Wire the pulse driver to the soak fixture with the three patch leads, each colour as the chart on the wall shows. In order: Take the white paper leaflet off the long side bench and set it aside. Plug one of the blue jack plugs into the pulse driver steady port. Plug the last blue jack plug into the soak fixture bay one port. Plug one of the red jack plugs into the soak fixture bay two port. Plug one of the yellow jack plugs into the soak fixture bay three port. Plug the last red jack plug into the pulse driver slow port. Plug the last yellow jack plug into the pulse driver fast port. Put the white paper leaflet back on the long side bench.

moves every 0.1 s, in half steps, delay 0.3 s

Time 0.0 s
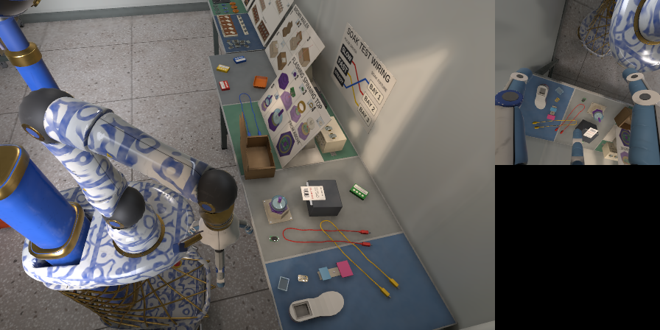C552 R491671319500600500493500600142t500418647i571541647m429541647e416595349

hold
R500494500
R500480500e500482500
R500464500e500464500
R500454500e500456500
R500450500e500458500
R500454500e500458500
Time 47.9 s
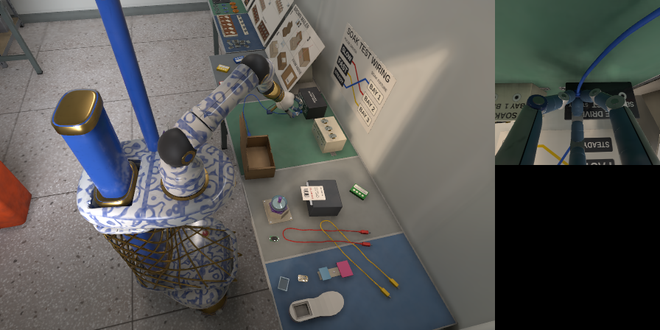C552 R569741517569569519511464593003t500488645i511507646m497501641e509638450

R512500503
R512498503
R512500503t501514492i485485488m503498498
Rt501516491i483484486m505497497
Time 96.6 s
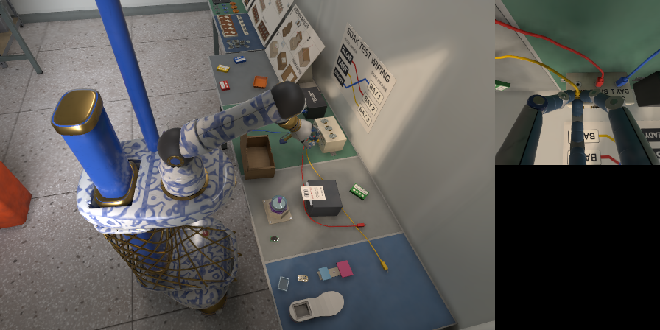C552 R579733464568572517513465593004t500487646i510507646m496502642e530626401

R505526503
R506514501
R508508502
R511502502502500501500t501514493i487483489
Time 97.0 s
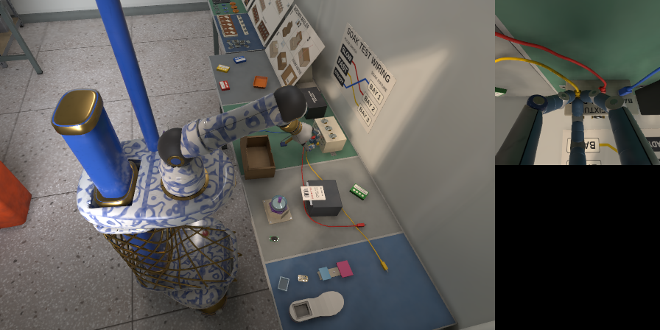C552 R580739465566573517513466593003t500487646i510507646m497502641e532631402

R512498503
R514498504t501514492m499500500
R511500504
R510500503t501516491i485482487m502499499
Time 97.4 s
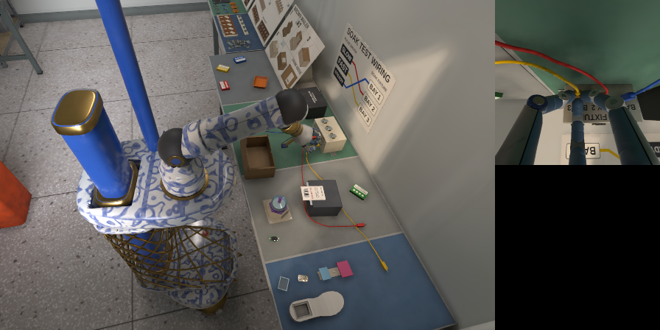C552 R582742465566573517513466593003t500487646i510507646m497502641e533633403

Rt501517490i483481485m504497498
Rt501519489i481480483m506496496
Rt501518490
R506500501t501517490i482480484
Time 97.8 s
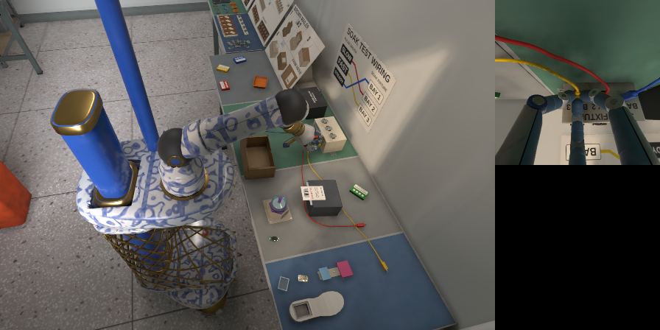C552 R584742466566573518513466593003t500487646i511507646m497502641e533633403

R511500502t501518490m505497497
R514500504t501518490
R517500503t501518490m504498498
R517502503t501518489m503499498
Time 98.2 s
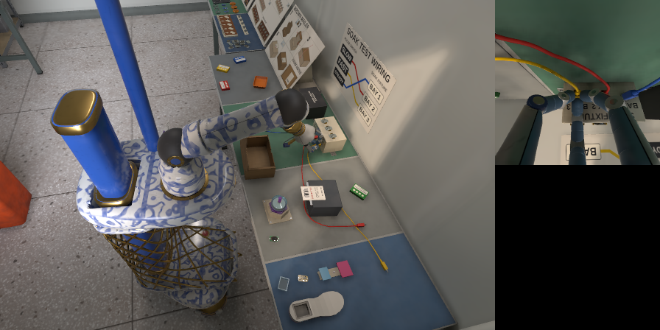C552 R584741466566573518513466593003t500487646i511506646m497501641e533633403

R515502502t501518489m502499499
Rt501518489
Rt501518490
Rt501518490m501500500
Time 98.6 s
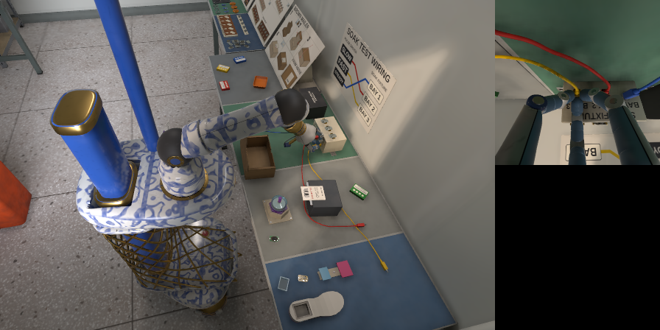C552 R585741466566573518513466593002t500487646i512505646m498500640e533633403

Rt502518490
R503502499t502519490
R497500498t502519490
R497500498t502519489
Rt502516491i484482486m498500501
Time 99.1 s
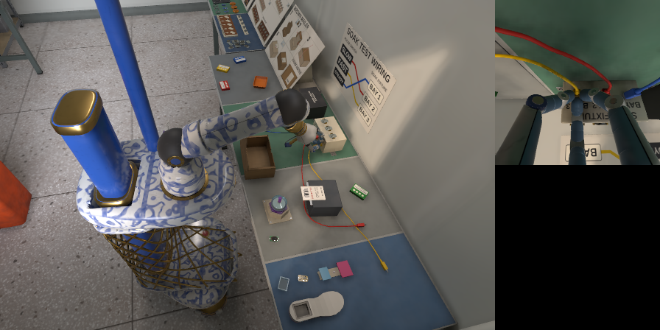C552 R585741466566573518513466593003t500487645i512505646m498500640e533634403

Rt501513493i487485489m496501502
Rt501513493
Rt501510495i489490493m498501502
Rt500503499i496496498m501500500
R500500500t500499500i500499500m502499498
